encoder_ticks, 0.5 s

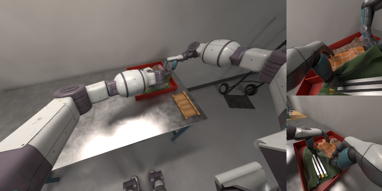R joints 91 57 -94 69 139 -55 -42, 740 -367 95, -32 40 -86, 78 63 0, 0, tips 22 54 151, 32 70 154, 6 67 153. L joints 81 4 -91 83 12 -87 101, 747 -209 52, 26 -1 -97, -94 -25 -25, 100, tips 22 2 153, 30 -118 155, 6 -118 155. Torso joints 512. Base. Head -14 54. Camera 163 -18 673, 56 -14 -81, -25 -97 0
3085,2698,975,2829,3630,1426,1573,0,22,54,151,32,70,154,6,67,153,2970,2096,1011,2989,2180,1061,3197,100,22,2,153,30,-118,155,6,-118,155,512,0,0,2048,1885,2668

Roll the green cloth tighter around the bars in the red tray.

3086,2698,975,2828,3630,1425,1573,0,25,77,140,29,49,145,7,59,149,2969,2103,1011,2996,2176,1061,3196,100,20,2,153,30,-118,155,6,-119,155,512,0,0,2048,1886,2668
